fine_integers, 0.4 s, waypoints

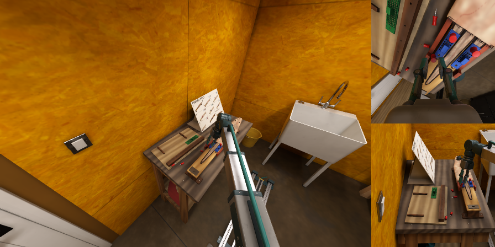R 611 497 113, -15 20 -97, 48 -84 -25, 24. Base. Camera 20 226 788, 60 51 -62, 65 -76 0
61094,49704,11346,-28038,-7494,1405,2401,0,0,0

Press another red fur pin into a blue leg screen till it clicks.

60957,50002,9844,-27878,-7466,1369,2400,-4,-1,0
